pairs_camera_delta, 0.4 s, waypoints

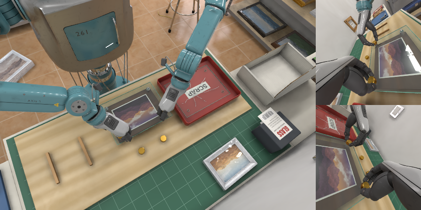R -136 106 723, -7 45 89, 90 41 -13, 17, tips 15 30 124, 24 61 125, 6 63 125. L 28 24 775, -6 44 90, 44 -80 42, 17, tips 15 -30 124, 24 -62 126, 7 -62 125. Base. Camera 768, 6 -45 -89

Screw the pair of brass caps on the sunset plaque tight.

R: position x=+1 y=-1 z=+1 rotation rx=-2.7 ry=+18.2 rz=+35.6 grip=-15 thumb thumb_x=+2 thumb_y=+16 thumb_z=-5 index index_x=-2 index_y=-7 index_z=-2 middle middle_x=+0 middle_y=-8 middle_z=-3 | L: position x=+0 y=-1 z=+0 rotation rx=-2.6 ry=+16.1 rz=+33.3 grip=-15 thumb thumb_x=+2 thumb_y=-16 thumb_z=-5 index index_x=-2 index_y=+9 index_z=-3 middle middle_x=-1 middle_y=+6 middle_z=-2 | base forward=+0 left=+0 turn_left=+0.0
